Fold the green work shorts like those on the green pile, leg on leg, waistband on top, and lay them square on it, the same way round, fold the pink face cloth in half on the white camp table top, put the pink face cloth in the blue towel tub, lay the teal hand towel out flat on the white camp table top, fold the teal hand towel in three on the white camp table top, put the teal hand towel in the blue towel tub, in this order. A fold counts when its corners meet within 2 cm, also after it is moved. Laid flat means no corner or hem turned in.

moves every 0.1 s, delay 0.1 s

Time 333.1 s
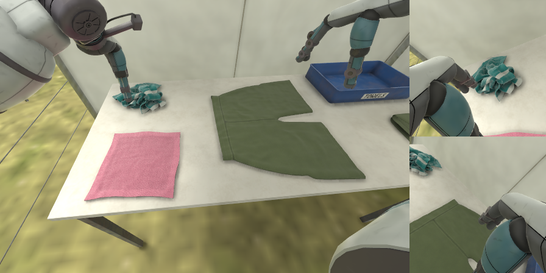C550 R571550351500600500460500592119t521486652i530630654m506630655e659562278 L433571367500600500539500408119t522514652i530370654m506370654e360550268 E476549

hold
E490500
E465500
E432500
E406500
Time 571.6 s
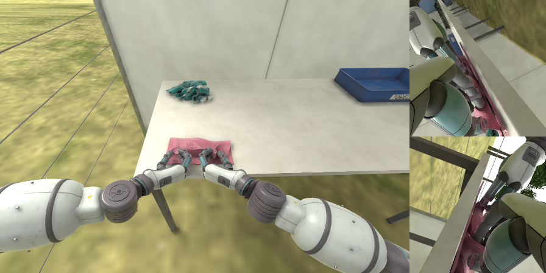C547 R505625347496524597400492498020t521538653i530578655m506579655e633615242 L467625347496524597400492498021t521462653i530421655m506421655e340574262 E500546

R505495483495500500500t500499500i500501500m500501500 L497496482495500500500t500501500i500499500m500500499
R506496483495500500500t500496500i500504500m500504500 L497495482495500500500t500504500i500496500m500496500
R506495484494500500500t500499500i500501500m500501500 L496495485495500500500t500501500i500499500m500499500
R507494489493500500500t500496500i500504500m500504500 L495493489493500499500t500504500i500496500m500496500
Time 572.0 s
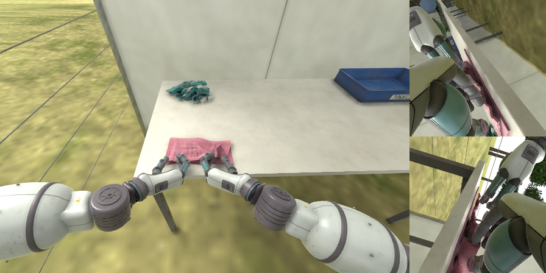C547 R508624340496531595400492498026t521535653i530581655m506582655e638611241 L466624340496531595400492498026t521465653i530419655m506419654e337571259 E500546

R507493493492500499500t500499500i500501500m500501500 L494493492492499499500t500501500i500499500m500499500
R509491495491500499500t500496500i500504500m500504500 L494491495491499498500t500504500i500496500m500496500e494480499
R510488495490500500500t500499500i500501500m500501500 L493489496490499498500t500501500i500499500m500499500
R512486496489500500500t500496500i500504500m500504500 L491486497489499498500t500504500i500496500m500496500
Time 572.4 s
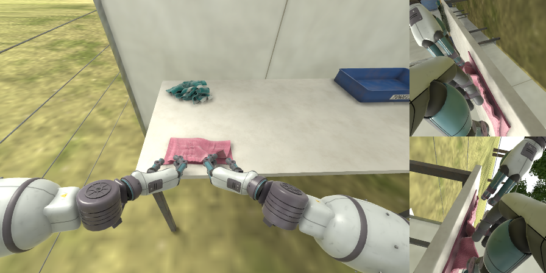C547 R511621337496542590400492499032t521532653i530584655m506585655e643602244 L463621337496542590400494498032t521468653i530416655m506416654e334564257 E500546

R513485497489501500500t500499500i500501500m500500499 L489485497489499498500t500501500i500499500m500499500
R514482498490500500500t500496500i500504500m500504500 L489483497489499498500t500504500i500496500m500496500
R515481499490500500500t500499500i500501500m500501500 L488481497490499498500t500501500i500499500m500499500
R517480500489500500500t500495500i500504500m500504500 L488479498490499498500t500504500i500496500m500496500
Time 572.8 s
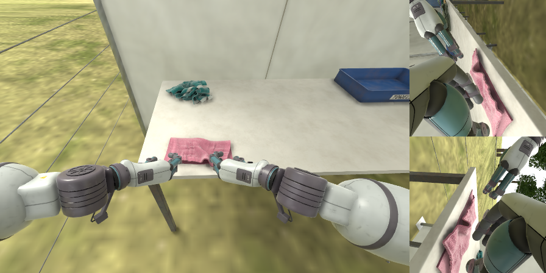C547 R517614335496556583400493501037t521530653i530587655m506587655e649590249 L459615335496556583400496498038t521471653i530413655m506413654e331554254 E500546

R518479500489500499500t500498500i500501500m500501500 L486479500489498498500t500501500i499500500m500499500
R519477500489500499500t500495500i500504500m500504500 L486478500489498498500t500504500i500497500m500496500
R518478501490500500500t500495500i500505500m500505500 L486479500490499498500t500505500i500496500m500496500
R511486501493500500500i500504500 L491486500493500498500i500495500m500496500
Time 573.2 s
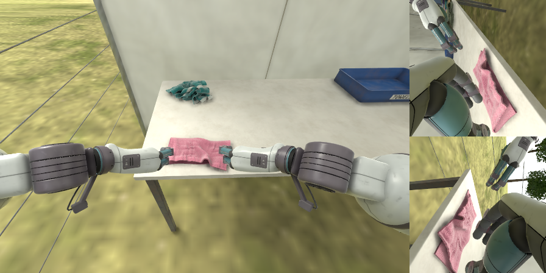C547 R524606334497568573400493502044t521526653i530590655m506590655e655574251 L453606334496568573400499496043t521474653i530410655m506410655e328545249 E500546

hold
hold
hold
R499500502498500500500m500499500 L500500505496500500500i500501500
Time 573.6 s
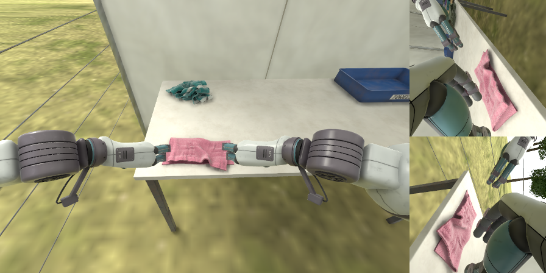C547 R526604334497571570400494502051t521522653i530593655m506594655e657569250 L451604334497571570400500496051t521477653i530406655m506407655e327542246 E500546

R496500503496500500500t501501500i500499500 L500500510492500500500t501500500m500501500
R494502504494500499500 L501501514489500500500
R494505505493499499500m500499500 L501503516487500500500t500499500i500501500e507489523
R494506506492499499500t500501500m500499500 L501505517485500500500m500501500
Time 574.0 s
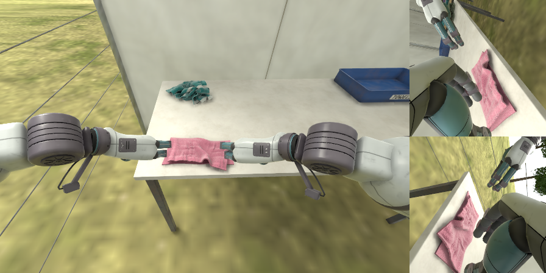C547 R524604335497575566400495502049t521523653i530593655m506593655e655570254 L451605338497579561400499496050t521477653i530407655m506407655e328540251 E500546

R493507505491499499500t500501500i500499500m500498500 L501507517484501500500t500498500i500502500m500501500
R494510505491499499500t500503500i500498500m500499500e491502517 L501510516483501499500t500497500i500503500m500501500
R494513505491499499500t500501500m500499500e491502516 L501512515482500499500t500498500i500502500m500501500
R494514505491499499500t500502500i500498500m500499500 L501515514482500500500t500497500i500502500m500501500
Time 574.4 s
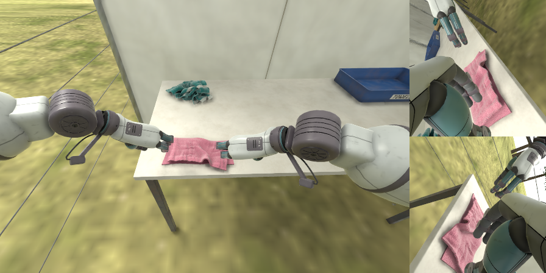C547 R522608337498583555400496501046t522525653i530591655m506592654e652572261 L452608344499591540400499498046t521475653i530409655m506408654e333537262 E500546

R494516504490499499500t500505499i500496499m500497499 L502516512483501500500t500499500i501500500m500501500
R496517505491499498500t500501500i500499500m500499500 L502517510484501500500m500501500
R497518504492499499500 L502517508485500499500
R498521503493500500500 L502520506488500499500
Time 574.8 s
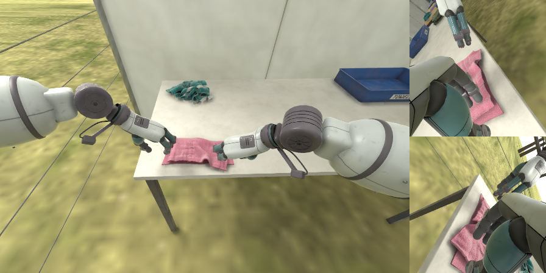C547 R520616338499590544400499500041t522527653i530589654m506590654e648574267 L453616348499599517400499499044t521474653i530410655m506409654e339537274 E500546

R498523502494500500500i500501500 L502523504490500500500i499500500e511506517
R499523502495500499500 L501523503492500500500
R499520502496500500500 L501519503494500500500
R499512501 L500512501497500500500
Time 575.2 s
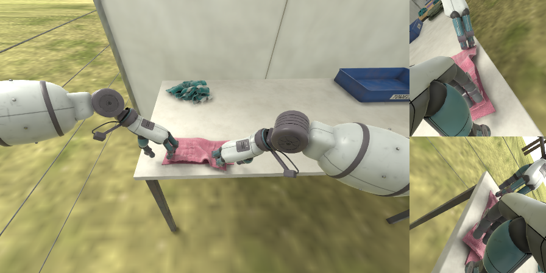C547 R519625339499593536400499500043t521526653i530590655m506590654e645578269 L453625349500600502400500499044t521474653i530410655m506410654e343541281 E500546

R500504500499500500500
hold
hold
hold
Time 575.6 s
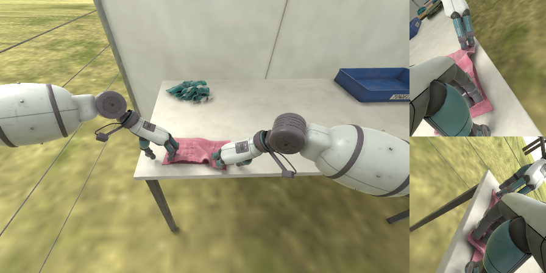C547 R519627339499594534400499500044t521526653i530590655m506590654e644579270 L453627349500600501400500499044t521474653i529410655m506410654e345542283 E500546

hold
hold
L500501500
R500501500
R500502500 L500502500
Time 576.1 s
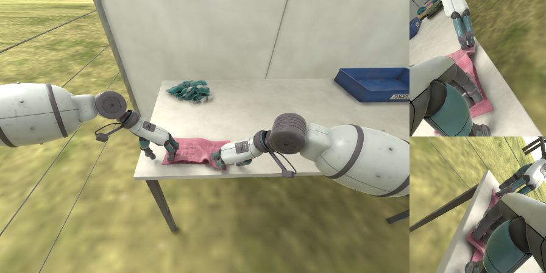C547 R519627339499594534400499500044t521526653i530590655m506590654e644579270 L453627349500600501400500499044t521474653i529410655m506410654e344542282 E500546

R500502500 L500502500
R500502500 L500502500
R500502500 L500502500
R499502500 L500502500
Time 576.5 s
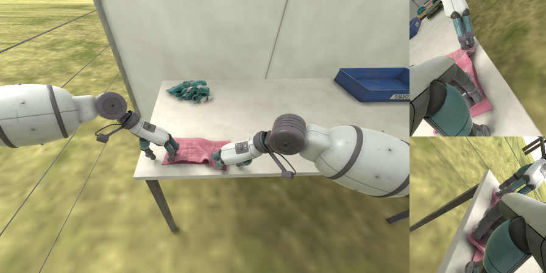C547 R519628339499594534400499500044t521526653i530590655m506590654e644579270 L453628349500600501400500499044t521474653i529410655m506410654e345543282 E500546

R500502500 Li501500500
hold
hold
L500502500
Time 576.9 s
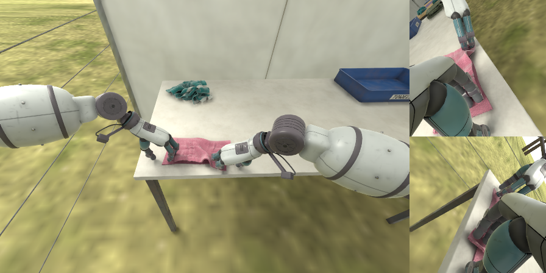C547 R519629339499594534400499500043t521526653i530590654m506590654e644579269 L453628349500600501400500499043t521474653i530410655m506410654e345543283 E500546

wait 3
R502501501
R504502501
R505501501
R505501501 Li499500500
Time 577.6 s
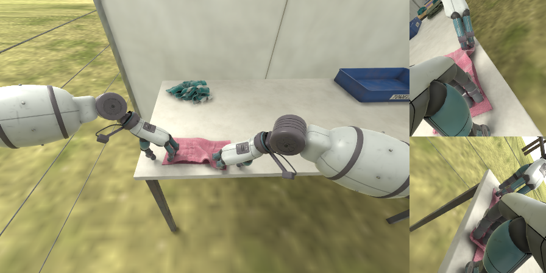C547 R520629339498594534400498500044t521526653i530591654m506590654e645579269 L453628349500600501400500499043t521474653i530410655m506410654e345543283 E500546

R505502501
R505501501
R506501501 Li500499499
R506502501i500498501
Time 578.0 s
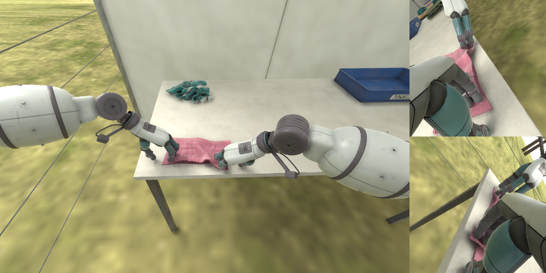C547 R522629340498594534400498500044t521526653i530591655m506590654e646578268 L453628349500600501400500499043t521474653i529410655m506410654e345543283 E500546

R505501501
R505501501
R505502501 Li500500501m500500501
R506502501i500498499
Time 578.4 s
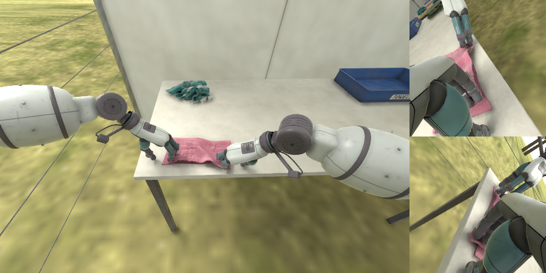C547 R524628340498594534400498500044t521526653i530591656m506590654e647577267 L453628349500600501400500499044t521474653i530409654m506410654e345543283 E500546

R506501501
R505501501i500498499
R504501502 Lm500499500
R504501503 Li501500500
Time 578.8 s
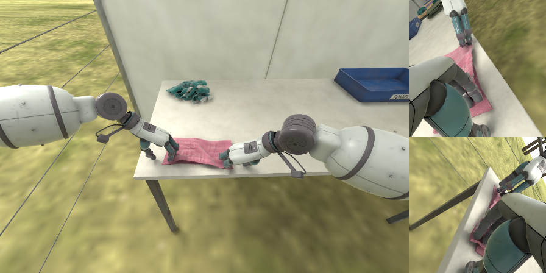C547 R526629340498594534400498500043t521526653i530589655m506590654e648576265 L453628349500600501400500499043t521474653i530410655m506410655e345543283 E500546

R504501504
R504501503
R504501503
R504501503
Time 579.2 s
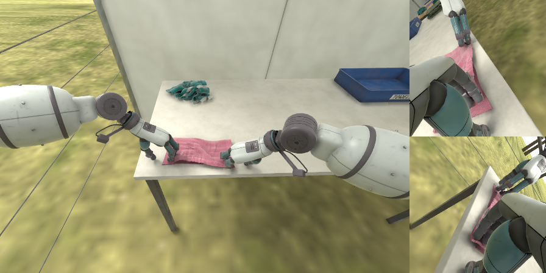C547 R527629341498594534400499500043t521526653i530589654m506590654e648576265 L453628349500600501400500499043t521474653i530410655m506410655e345543282 E500546

R503501504i501500500
R503501504
R504501503
R504502503
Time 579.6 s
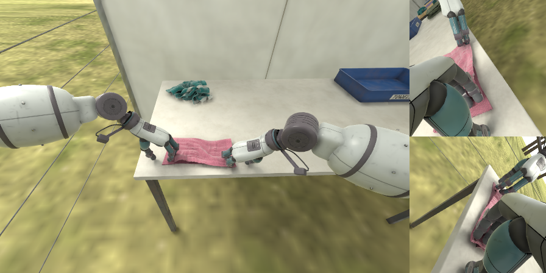C547 R529629342498594534400498500043t521526653i530590655m506590654e649576264 L453628349500600501400500499043t521474653i530410655m506410655e345543283 E500546

Ri499500500 Lm500499500
Li499500500
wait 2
R500501501i501500500
R500502502
R499502503
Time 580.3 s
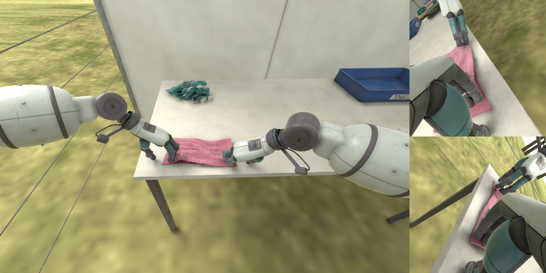C546 R529629343498594534400498500043t521526653i529590654m506590654e649575264 L453628349500600501400500499043t521474653i529410654m506410654e345543283 E500546

R499502504 Lm500499501
R499502504 Li501500501
R499502504
R499502504i500501501
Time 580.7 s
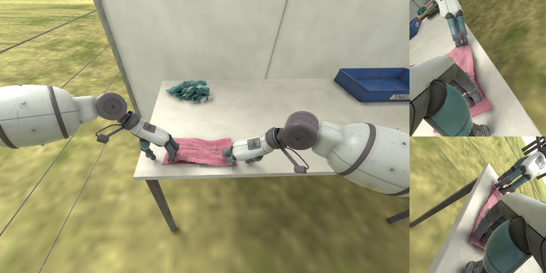C546 R529629344498594534400498500043t521526653i530589654m506590654e648576265 L453628349500600501400500499043t521474653i529410655m506410655e345543283 E500546

R500502504
R500502504499500499500
R500502503496500499500i500502500 Li500499499
R500502503494500499500
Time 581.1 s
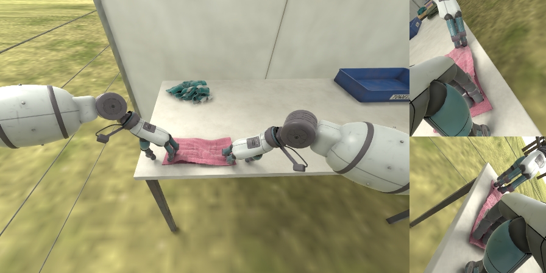C546 R529629345498594534400498500043t521526653i530589655m506590654e648576266 L453628349500600501400500499043t521474653i530410655m506410655e345543283 E500546

R500502502493500499500
R499501502493501499500
R499501502492501499500 Lm500499500
R500502502492500499500
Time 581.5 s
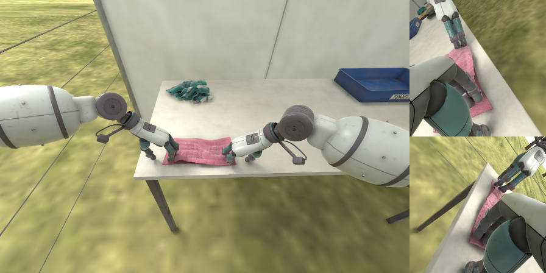C547 R529629345499597524400499500044t521526653i530590655m506590654e645576270 L453628349500600501400500499044t521474653i530410654m506410655e345543283 E500546

R500502502493500500500
R500502501494500500500
hold
Li500500501
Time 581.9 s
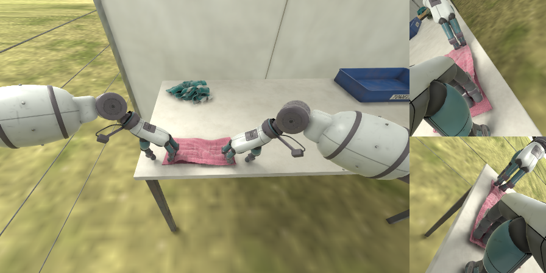C547 R529629346499599515400499500044t521526653i530591655m506590654e644577272 L453628349500600501400500499044t521474653i530410654m506410654e345543283 E500546

hold
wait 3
R500503500 L499502500
Ri500500501 L497501499
R500502500 L496501498i499500499
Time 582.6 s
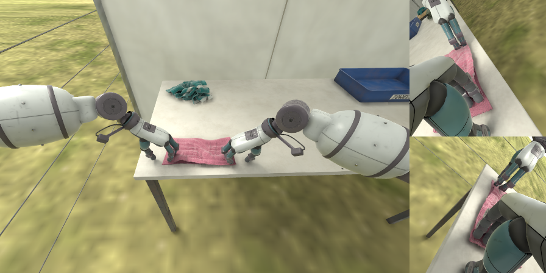C547 R529629346499599514400499500044t521526653i530591655m506590654e644577272 L453628349500600501400500499044t521474653i530410655m506410654e344543282 E500546

L496502498
R500503500 L497502499
Ri500500499 L497501499i500501500
L496501499
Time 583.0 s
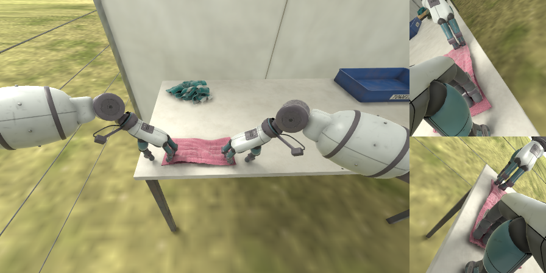C547 R529629346499599514400499500043t521526653i530590655m506590654e644577272 L452628348500600501400500499044t521474653i529409654m506409655e344543281 E500546

L496501499m500501500
R500502500 L496501499i501502500
L496502498
L496502498
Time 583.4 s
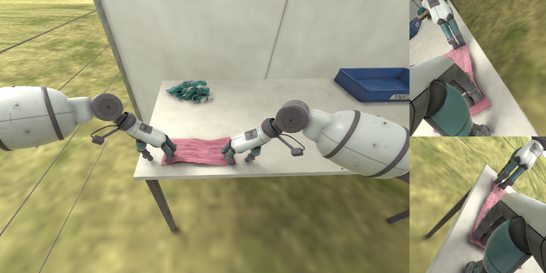C547 R529629346499599514400499500043t521526653i530590654m506590654e644577272 L451628348500600501400500499044t521474653i529409655m506409655e343543280 E500546

R500503500 L496501499m500501500
L496501499m500502500
Rm499500501 L496501499
L497501499i500501500
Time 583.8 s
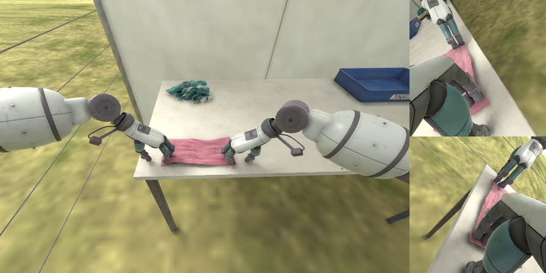C547 R528629346499599514400499500043t521526653i530590654m506590654e643577272 L449628347500600501400500499044t521474653i530410655m506409655e342543279 E500546

R501502500 L497502499
hold
R501503500m501500500 L498501500m501503499
Rm501500500 Lm501504499
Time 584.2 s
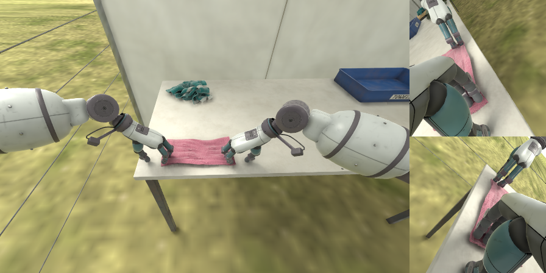C547 R528629346499599514400499500044t521526653i530591654m505590655e644577272 L448628347500600501400500499044t521474653i530410655m506408655e341543278 E500546

hold
Ri501499501
R500502500 L500500500
R500497500499500499500 L500496500499500500500m499500500
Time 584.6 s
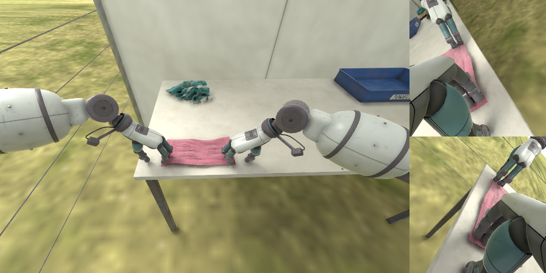C547 R529629346499599515400499500044t521526653i530590655m506590655e644577272 L448628346500600501400500499043t521474653i530410655m507412654e341543278 E500546

R501492500 L500491501
R500486501498500499500 L500487501m499498500
R500483501497500499500i499500499 L500486501i500499500
R500483501497502499500 L500486501499497500500i500499500
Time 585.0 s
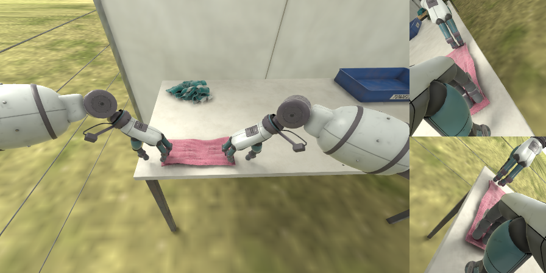C547 R529625346500599512400500500043t521526653i531590655m506590655e643576273 L448624346500600500400500499042t521474653i530411655m506411654e341542277 E500546

R499485503498506500500t500499500i499501499 L500486502499493500500t500501500m500499500
R498485505498510500500i500501500 L501486504500489500500e496491494
R498485507498513500500i500501500m500501499 L501486507500485500500i500499500m500499500e496489494
R498485511498515501500t500499500 L501486510500483500500t500501500e497490495
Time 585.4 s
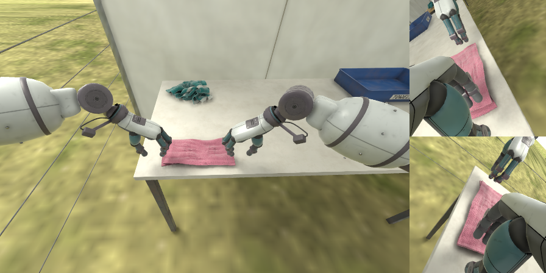C547 R528618347501600509401500511044t521526653i530590654m506590655e643574275 L448618348500600499401500487044t521474653i530410655m505410654e340540276 E500546

R497486514498516501500m500501500 L502487512500483500500e499492498
R496486519498516501500 L503487516501483500500e500491500
R495488521498515501500t500499500i500501500m500501500 L503489519500483500500t500501500i500499500m500499500e502491504
R495489524498515501500 L503488522500484500500e504491507
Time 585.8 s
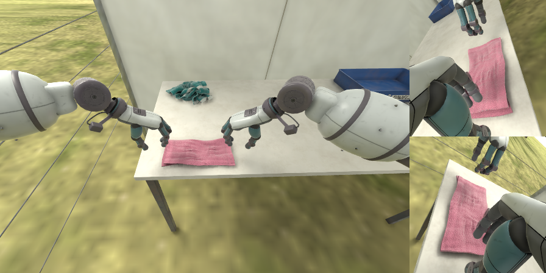C547 R527613354502600505406500533046t521525653i530591654m506591655e642573278 L449613354500600499407499462046t521475653i530409655m505409654e339537275 E500546

R495491526498515501500 L503490522500484500500e505493508
R495490528499514501500 L503491524501485500500e506494509
R495493527499513500500t500499500 L503493524501485500500t500501500e508494511
R494495527499512500500 L504494524501486500500e508495512
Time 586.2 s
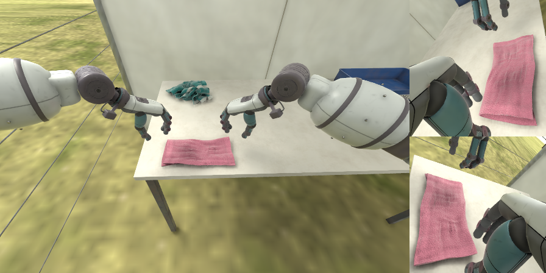C547 R525608365501600501415500553047t521524653i530592654m506592654e637572284 L450609364500600499419499442047t521475653i530408655m505408654e342533279 E500546

R495496527500512500500 L504495523501488500500e507495511
R495501523499510500500e489502513 L503499520500490500500e508497511
R496497521500508501500 L503496518501491500500
R497499512 L501498510
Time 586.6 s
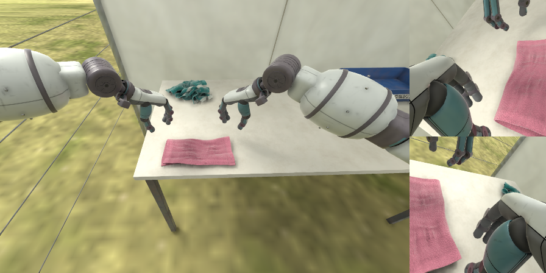C547 R523606375501600499425501566048t521524653i530592654m506592654e632572290 L452606373501600499430500429048t521476653i530408655m505408654e345531283 E500546

R499502503500502500500
hold
hold
hold
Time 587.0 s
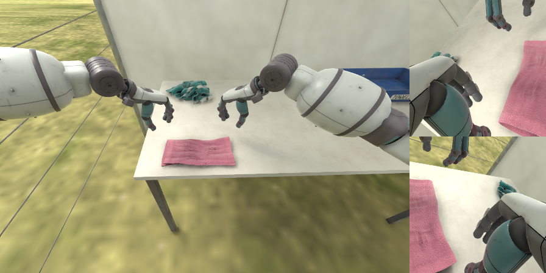C547 R522607378500600499427501568048t521524653i530592654m506592654e630572292 L452606375501600499432500427048t521476653i530408655m505408654e346530285 E500546

hold
R501501496503498499500
R502501491507496498500
R502502487509495498500
R503502486509494498500
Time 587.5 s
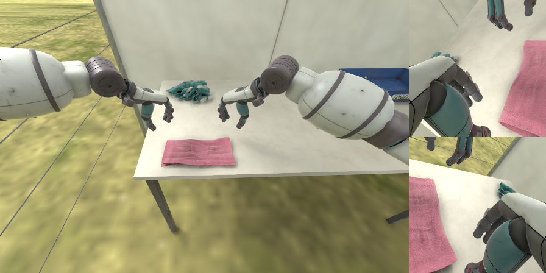C547 R523607376502600504425499566048t521524653i530592654m506592654e632572290 L452606375501600499432500427048t521476653i530408655m505408654e346530285 E500546

R503503485510493497500
R504504485512493497500
R504504483513493497500
R505504482513492496500
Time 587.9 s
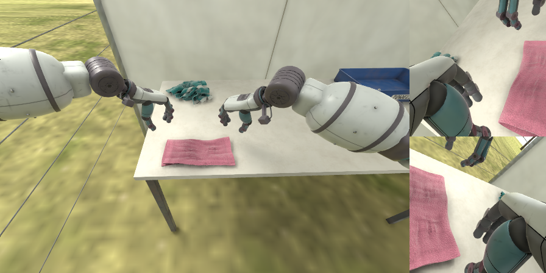C547 R524608370505598520419492558048t521524653i530592654m506592654e637573284 L452606375501600500432500427048t521476653i530408655m505408654e346530285 E500546

R504504481513492496500 L501500500
R504505481513492496500
R505506481514491496500
R505506481514491496500
